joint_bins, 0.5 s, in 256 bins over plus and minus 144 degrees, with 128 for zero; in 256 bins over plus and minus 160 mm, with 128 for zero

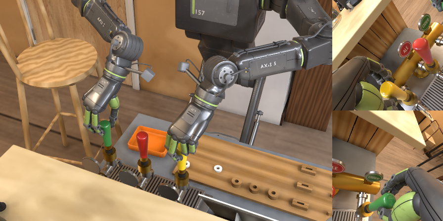R joints 100 20 -102 77 64 -78 84, 628 -107 249, 0 0 -100, 92 -38 0, 21, tips 16 29 124, 24 65 125, 5 66 125, -10 40 59, -21 40 54. L joints 95 32 -95 79 77 -56 31, 626 112 245, -1 0 -100, -92 38 0, 22, tips 15 -28 124, 24 -66 125, 6 -64 125, -10 -40 61, -21 -40 55. Torso joints 425. Base. Camera 1284 384 985, -69 -33 -65, -42 91 -2

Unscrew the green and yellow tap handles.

126 137 132 128 144 149 78 17 128 128 128 128 128 128 128 128 128 127 129 127 128 129 127 130 118 125 125 116 106 174 16 129 123 125 128 131 127 128 131 126 128 128 126 127 128 126 128 128 128 128
